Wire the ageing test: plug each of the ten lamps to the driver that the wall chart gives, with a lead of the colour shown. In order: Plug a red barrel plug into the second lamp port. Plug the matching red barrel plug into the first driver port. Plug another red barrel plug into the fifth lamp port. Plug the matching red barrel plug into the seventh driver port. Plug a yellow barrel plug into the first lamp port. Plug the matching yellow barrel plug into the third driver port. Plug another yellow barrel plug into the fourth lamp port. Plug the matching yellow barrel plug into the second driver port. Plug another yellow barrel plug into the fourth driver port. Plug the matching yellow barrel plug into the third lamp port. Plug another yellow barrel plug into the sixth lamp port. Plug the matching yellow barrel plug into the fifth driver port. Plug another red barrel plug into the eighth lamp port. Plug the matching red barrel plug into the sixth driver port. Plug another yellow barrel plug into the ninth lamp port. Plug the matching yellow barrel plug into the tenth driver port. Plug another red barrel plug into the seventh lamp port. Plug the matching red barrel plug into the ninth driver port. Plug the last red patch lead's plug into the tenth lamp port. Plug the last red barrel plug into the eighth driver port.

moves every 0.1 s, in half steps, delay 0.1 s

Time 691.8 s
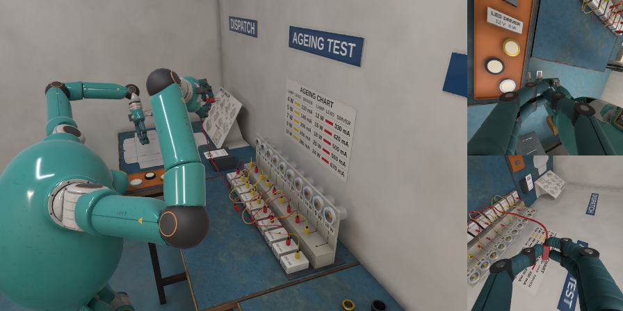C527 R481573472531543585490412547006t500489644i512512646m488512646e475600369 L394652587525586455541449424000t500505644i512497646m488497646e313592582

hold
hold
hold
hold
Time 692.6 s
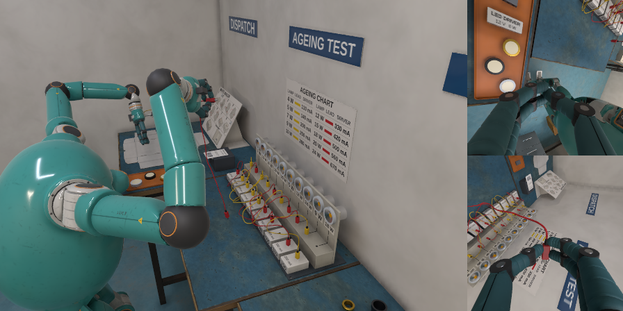C527 R481573472531543585490412547006t500489644i512512646m488512646e475600369 L394652587525586455541449424000t500505644i512497646m488497646e313592582

hold
hold
hold
hold
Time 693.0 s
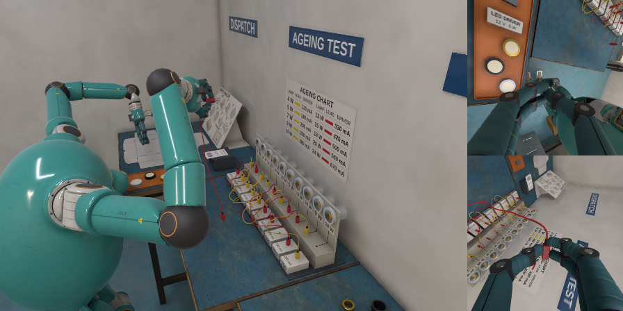C527 R481573472531543585490412547006t500489644i512512646m488512646e475600369 L394652587525586455541449424000t500505644i512497646m488497646e313592582

hold
hold
hold
hold
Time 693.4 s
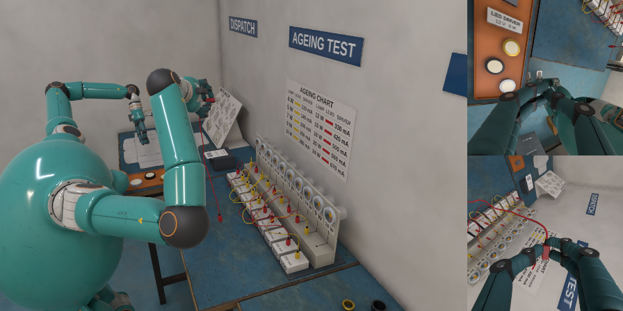C527 R481573472531543585490412547006t500489644i512512646m488512646e475600369 L394652587525586455541449424000t500505644i512497646m488497646e313592582

hold
hold
hold
hold
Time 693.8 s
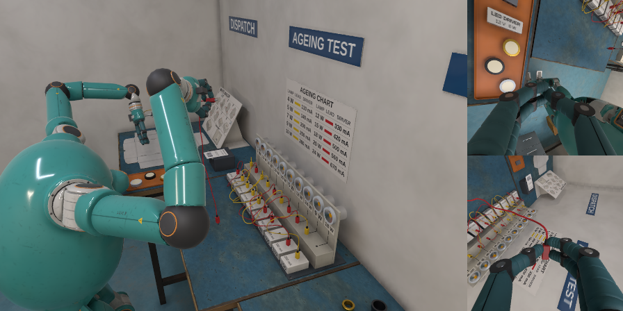C527 R481573472531543585490412547006t500489644i512512646m488512646e475600369 L394652587525586455541449424000t500505644i512497646m488497646e313592582

hold
hold
hold
hold
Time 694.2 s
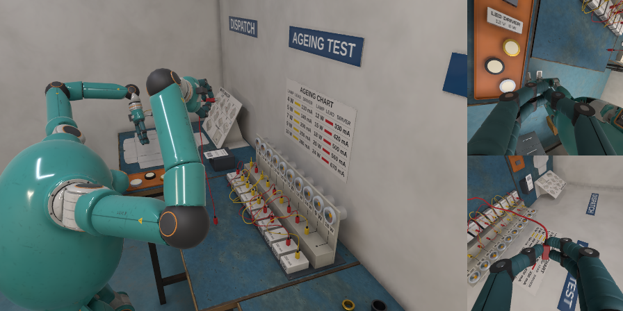C527 R481573472531543585490412547006t500489644i512512646m488512646e475600369 L394652587525586455541449424000t500505644i512497646m488497646e313592582

hold
hold
hold
hold
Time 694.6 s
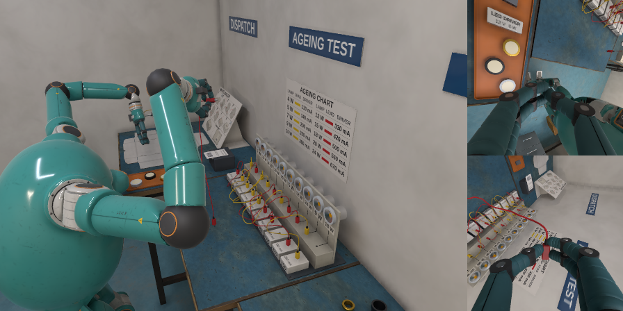C527 R481573472531543585490412547006t500489644i512512646m488512646e475600369 L394652587525586455541449424000t500505644i512497646m488497646e313592582

hold
hold
hold
hold
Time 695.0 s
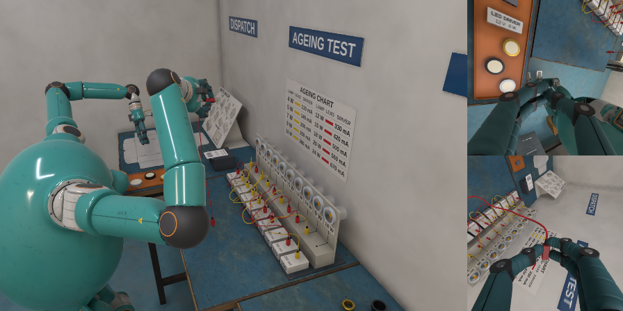C527 R481573472531543585490412547006t500489644i512512646m488512646e475600369 L394652587525586455541449424000t500505644i512497646m488497646e313592582

hold
hold
hold
hold
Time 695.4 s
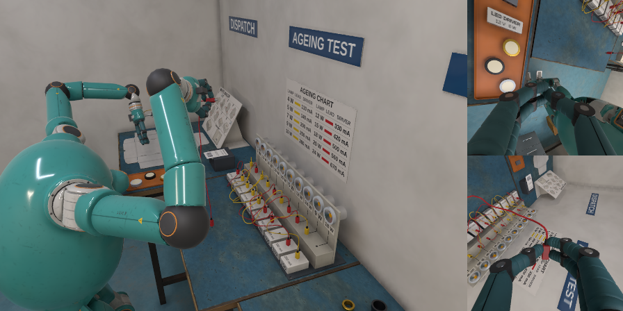C527 R481573472531543585490412547006t500489644i512512646m488512646e475600369 L394652587525586455541449424000t500505644i512497646m488497646e313592582

hold
hold
hold
hold
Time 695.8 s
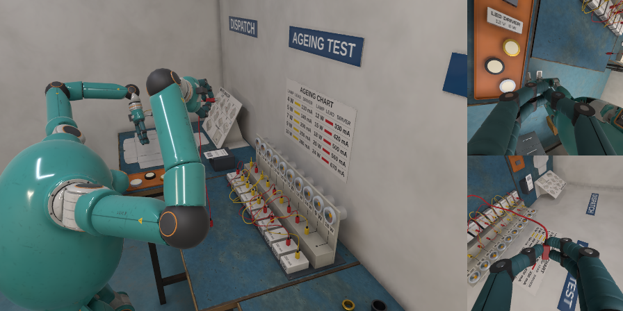C527 R481573472531543585490412547006t500489644i512512646m488512646e475600369 L394652587525586455541449424000t500505644i512497646m488497646e313592582

hold
hold
hold
hold
